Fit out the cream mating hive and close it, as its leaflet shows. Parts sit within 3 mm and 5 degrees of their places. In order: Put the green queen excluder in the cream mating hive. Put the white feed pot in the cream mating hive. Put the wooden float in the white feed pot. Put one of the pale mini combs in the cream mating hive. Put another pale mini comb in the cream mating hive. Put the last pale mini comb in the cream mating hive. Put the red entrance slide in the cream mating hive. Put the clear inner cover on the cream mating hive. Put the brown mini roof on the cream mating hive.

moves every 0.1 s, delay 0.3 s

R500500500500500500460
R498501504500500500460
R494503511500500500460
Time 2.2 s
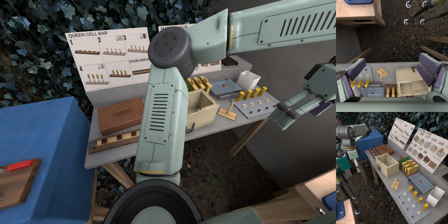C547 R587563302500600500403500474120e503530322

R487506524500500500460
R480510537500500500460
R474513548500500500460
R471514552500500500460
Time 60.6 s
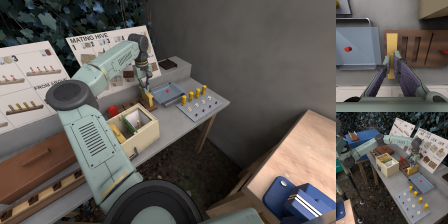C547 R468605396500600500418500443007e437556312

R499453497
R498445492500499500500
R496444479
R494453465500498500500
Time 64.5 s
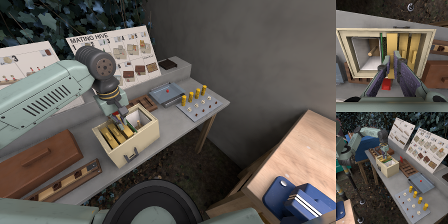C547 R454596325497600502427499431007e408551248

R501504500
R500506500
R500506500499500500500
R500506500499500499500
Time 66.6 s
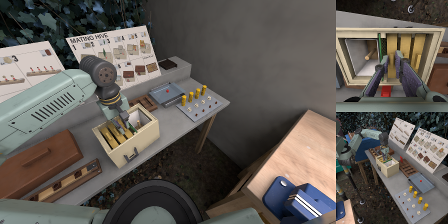C547 R454600325500600500427500432017e408554248

R471488541
R465498548501500501500
R463503551502500501500
R465508549
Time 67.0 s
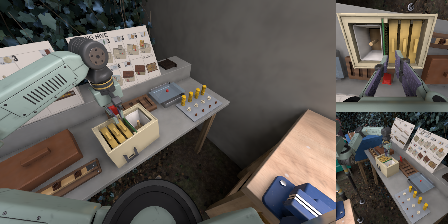C547 R448592333500600501427500432019e409551253

R468514543502499502500
R475518535
R486518520502500502500
R494513508
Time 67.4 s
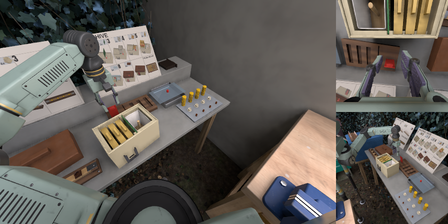C547 R432594356499600502427501432050e411554269

hold
R499502501
hold
hold
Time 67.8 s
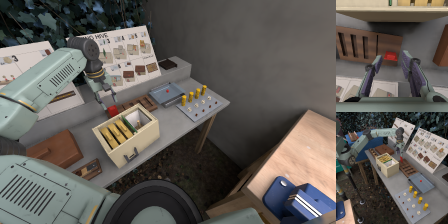C547 R428600361498600503427500432050e411556272

hold
R500505500
R500512500
R499520500501499500500
R499525501501499501500
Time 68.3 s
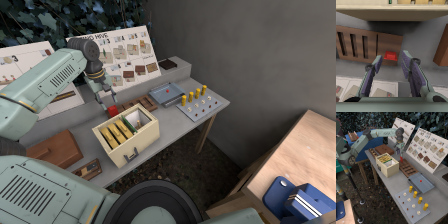C547 R428600361497600504427501432050e411557272

R499522501501499501500
R499516501
R499509500
hold
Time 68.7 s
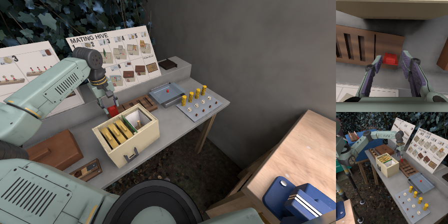C547 R427608361497600504428501431050e410560271

hold
R500499500500500500479
hold
hold
hold
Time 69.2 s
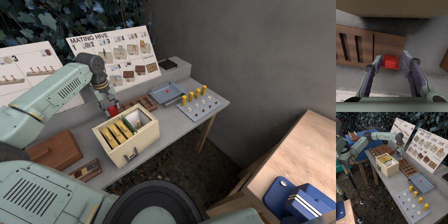C547 R427612361496600505428501431050e409562271

hold
hold
hold
hold
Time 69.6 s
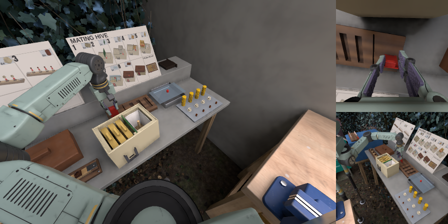C547 R427611361496600505428501431033e409562271

R500492499
R500483499
R500468499
R501457499
R504445495
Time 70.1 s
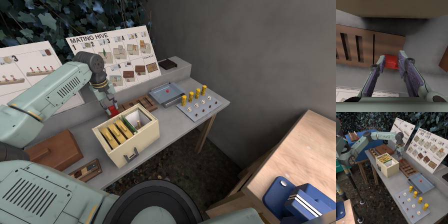C547 R427609361496600505428501431033e409561271

R509440487500499500500
R517447473499498500500
R525456461499497499500e504474474
R531472452498497498500
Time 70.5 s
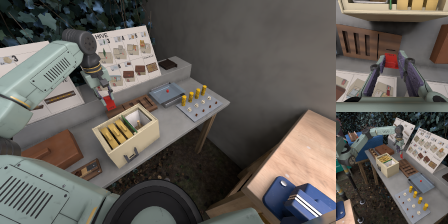C547 R429587359496600505428501430033e412550270

R534484446498497498500
R536494443497497498500
R537499442497496498500
R537501442497496498500e500496462
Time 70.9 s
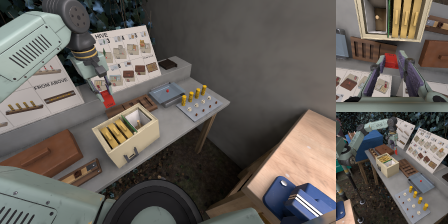C547 R441573340497600504431501427033e413541257

R536500443497496498500e502496462
R537500442498496497500e504498463
R534504446498497497500e504502467
R522523463497498498500e499509476
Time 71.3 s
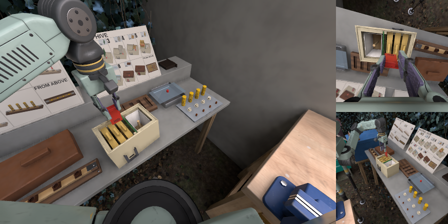C547 R456573316498600502435500424033e413540241

R507542484e494518488
R498546499498499499500
R495536504500499499500
R497524503
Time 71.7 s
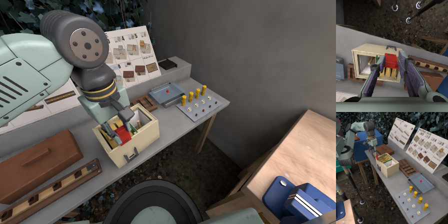C547 R465582301500600499438499422033e413543231

R498515502
R499507501
hold
hold
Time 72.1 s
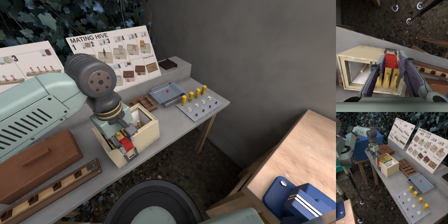C547 R464592302501600499439500421033e411548231

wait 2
R500502501
R499504501
R498505501
R499505501
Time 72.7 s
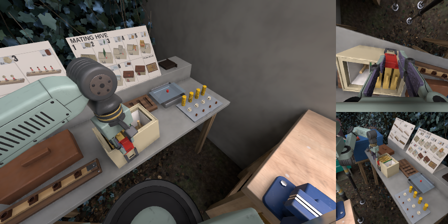C547 R463593302500600499439500421033e410549231

R500506501
R500506500
hold
R500502500
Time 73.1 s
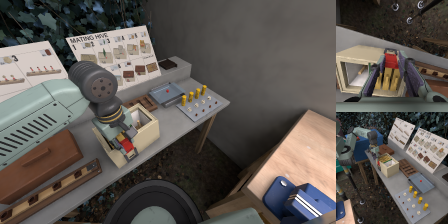C547 R463596302501600499439500421033e410550231

hold
hold
R500506500
R500512499
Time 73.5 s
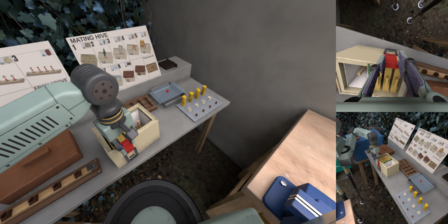C547 R463597302501600500439500421033e410551231

R500519499e499506498
R500522500e499506499
R500522500
R500519500
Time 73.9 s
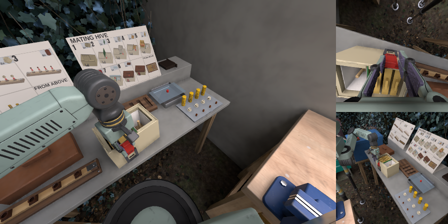C547 R463600302501600499439500421033e409552231

R500513500
R500508500
hold
R500501500
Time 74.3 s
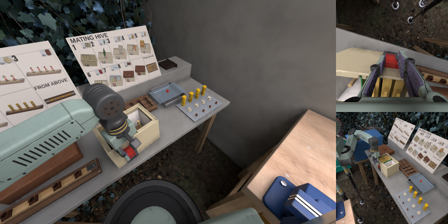C547 R463610302501600499439500421033e408556230

hold
hold
R500500500500500500510
R500500500500500500509
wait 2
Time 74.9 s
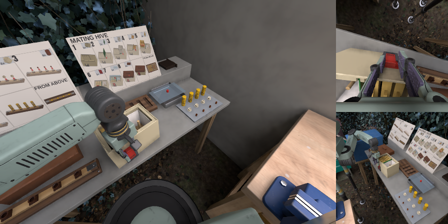C547 R463611302500600500439500421033e408556230

hold
hold
R501497499
R503490497
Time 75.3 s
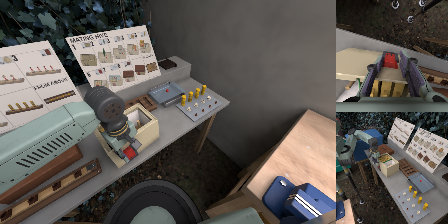C547 R463611302500600500439500421042e408556230

R504476496
R503460497
R505457510499501500500
R510466531499503500500e504472538
R515481549499504500492e505472555
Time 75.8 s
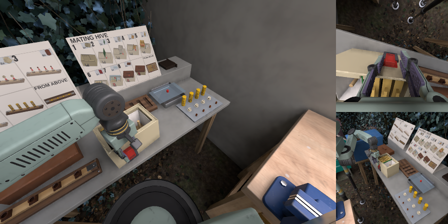C547 R464606301500600500439500421042e409554230

R518492558500504500500
R519498560501504500500e508491566
R519500561501504500500e507507570
R518501561501504500500e511510567
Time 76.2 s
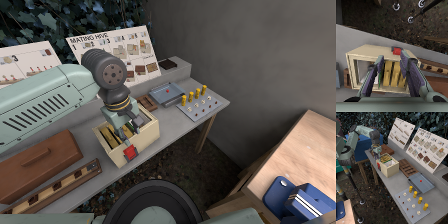C547 R469591315500600499435499424038e412542250

R518502562501504500500e518504561
R519501562501504500500
R519500562501504500500
R518500561502504500500
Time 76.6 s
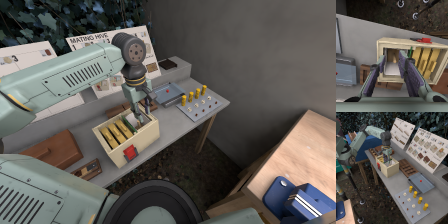C547 R476591340500600498431499427034e417544277

R518501561502505501500
R518501560502505501500
R519501561502504500500
R519503562501504500500
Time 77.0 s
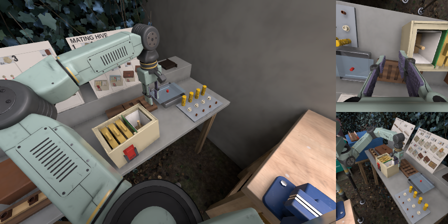C547 R484591365501600498427499432034e430544299

R518505561501504500500
R518511559502504501500
R517517558502504501500e557511534
R515527551502503501500
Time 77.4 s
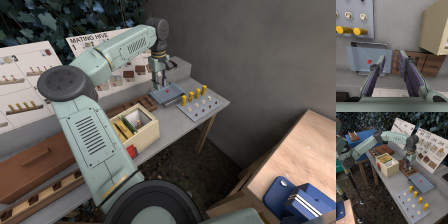C547 R492591390500600498423499437034e448548317

R511536539502502500500
R507539525502502500500
R502531513
R500519505
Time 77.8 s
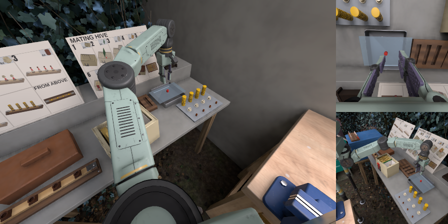C547 R499597410500600499420499440034e466552328

R500508501
hold
hold
hold
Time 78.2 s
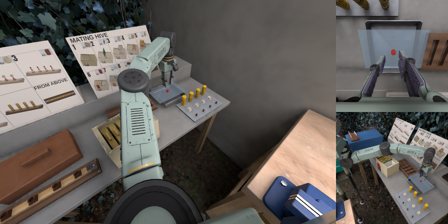C547 R501610417501600500419500442034e472559331

hold
R499505498
R499511496
R499519497
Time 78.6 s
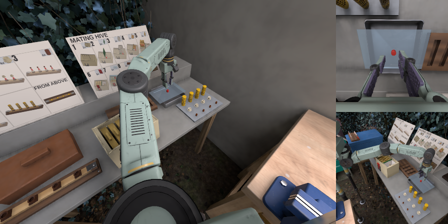C547 R501610417500600500419501441034e472559331

R499523498
R500522499
R500515500
R500508500
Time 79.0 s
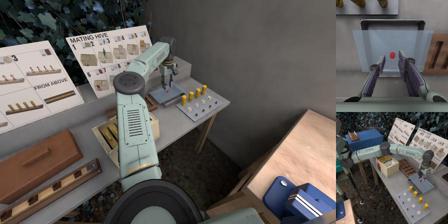C547 R500617416500600500419500441034e468562331

hold
hold
R500500500500500500476
hold
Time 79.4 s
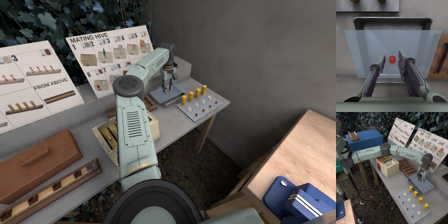C547 R500621416500600500419500441034e467564331

hold
hold
hold
hold
hold
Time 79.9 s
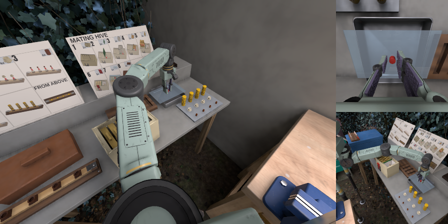C547 R500621416500600500419500442020e467564331

hold
R500492500
R500481500
R500464500
R499451498
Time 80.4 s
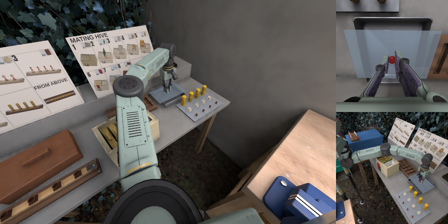C547 R500621415500600500419500441014e468563331

R494445488500499500500
R487448475
R480461461499498500500
R475475451499498500500
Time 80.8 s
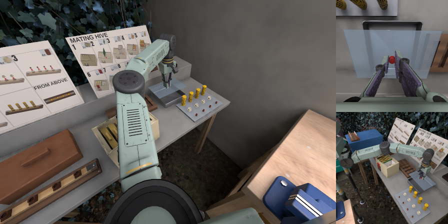C547 R500608415501600500419501442014e469558330

R472487445499498500500
R470493442498498500500
R470498441498498500500
R471500441498498499500
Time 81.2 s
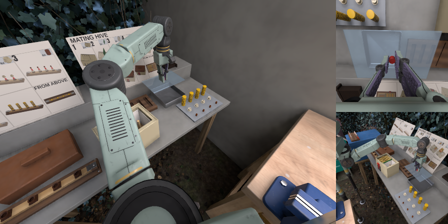C547 R492591398500600501421501439014e448545316

R471501441499497499500e459493448
R470500441
R471500441498498500500
R471500441498497500500
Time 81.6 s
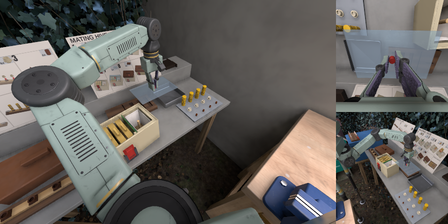C547 R481590378500600501422500437014e433543302

R471501442
R471501442499498499500
R474502447499498499500
R477505454499498500500
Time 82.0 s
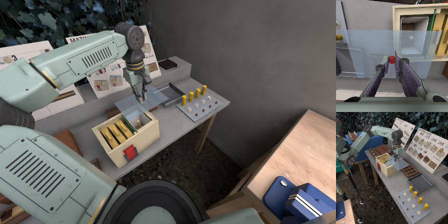C547 R469590354500600501424500435014e419541279

R485508470
R493510485499499500500
R498507495
hold
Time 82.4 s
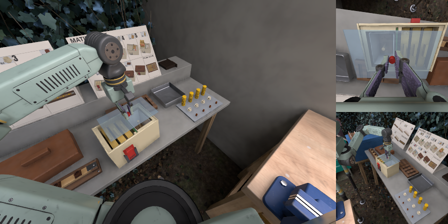C547 R458590332500600501426501432014e411545256

hold
R500500500
hold
hold
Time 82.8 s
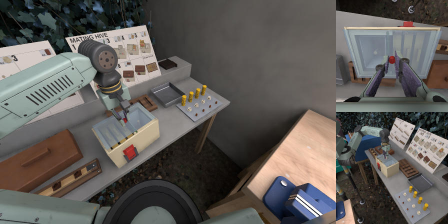C547 R456593328500600500427500432014e410547251

R500503500
R500506500500499499500
R500508500e499501498
R500508499
R500506499
R500505500
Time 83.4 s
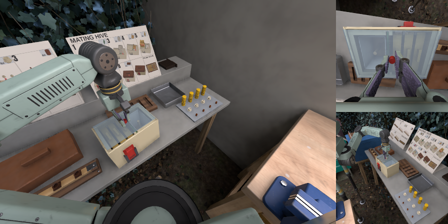C547 R456594328500600500427500432014e410547251

hold
hold
R500501500500500500513
hold
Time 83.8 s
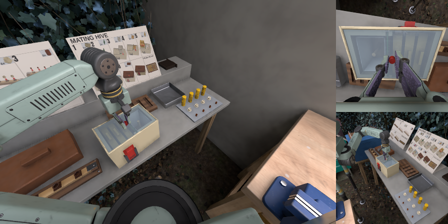C547 R456598328501600500427501431014e409548251

hold
hold
hold
hold
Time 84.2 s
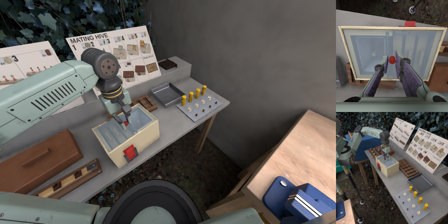C547 R456598328501600500427501431021e409548251

R499499500
R499493500
R497485499500499500500
R485478496500492501500
R469476491500484502517
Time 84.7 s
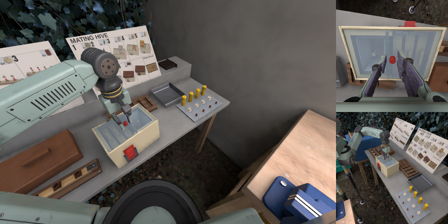C547 R456597328501600500427501431028e409548251

R454484486500477503500
R445493484500472503500
R440500483499470503500e506494466
R438500482500469504500
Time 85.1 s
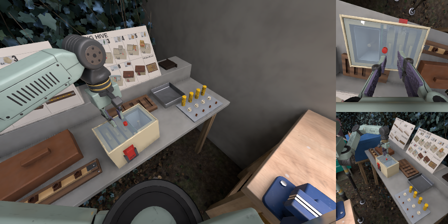C547 R444588325498600500442499418033e411544243

R439500482500470504500
R439500482500470504500
R441501483499470504500
R439501482499469505500e502500491
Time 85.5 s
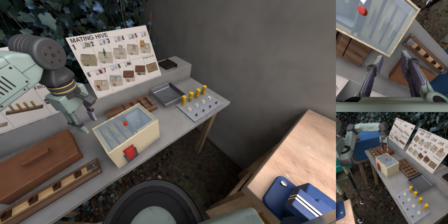C547 R422588318495600499478498403044e413542233

R440502482500470505500e500503494
R441505483500470504500e499504497
R442511483500471504500
R444518484500472504500
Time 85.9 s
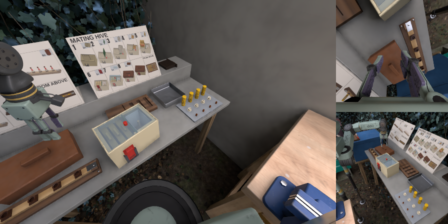C547 R397588311491599495521497402044e414542226

R454529487500477504500
R466536491500483503500
R480533495500490503500
R492524499
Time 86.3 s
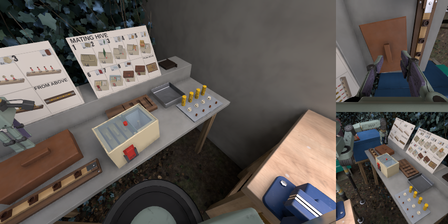C547 R371595303490599490562499421044e412546227

R499512501500500501500
hold
hold
hold
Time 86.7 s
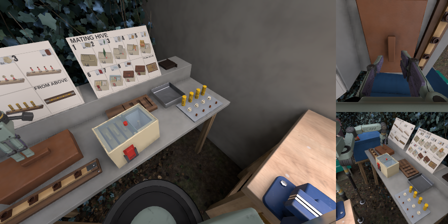C547 R366606302489599489569500427044e411551227

hold
R500506500
R500513500
R500522500
R500526501
R500523501
